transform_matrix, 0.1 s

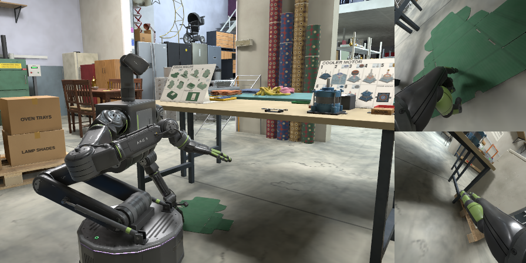R 439 -222 617, 15 11 -98, 81 57 18, 30, tips 56 104 74, 26 143 97, 4 153 102, -18 145 97, -40 123 85. L 84 439 17, 1 -15 -99, -5 -99 15, 39, tips 4 -28 112, 23 -120 117, 6 -44 74, -10 -40 66, -21 -39 59. Base. Camera 727 -1281 968, -28 94 -18, 96 28 -1
right matrix: -0.575 0.805 0.145 0.439 0.818 0.566 0.105 -0.222 0.003 0.179 -0.984 0.617; gripper: 0.030; thumb: 0.056 0.104 0.074; index: 0.026 0.143 0.097; middle: 0.004 0.153 0.102; ring: -0.018 0.145 0.097; little: -0.040 0.123 0.085
left matrix: 0.999 -0.046 0.013 0.084 -0.044 -0.988 -0.146 0.439 0.019 0.146 -0.989 0.017; gripper: 0.039; thumb: 0.004 -0.028 0.112; index: 0.023 -0.120 0.117; middle: 0.006 -0.044 0.074; ring: -0.010 -0.040 0.066; little: -0.021 -0.039 0.059
base: 0.000 0.000 0.000

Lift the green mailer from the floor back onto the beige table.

right matrix: -0.575 0.805 0.146 0.439 0.818 0.566 0.105 -0.222 0.002 0.180 -0.984 0.617; index: 0.027 0.143 0.098; little: -0.040 0.123 0.086
left matrix: 0.999 -0.047 0.007 0.084 -0.045 -0.985 -0.164 0.437 0.014 0.163 -0.986 0.015; thumb: 0.004 -0.027 0.112; index: 0.024 -0.120 0.118; middle: 0.006 -0.044 0.075
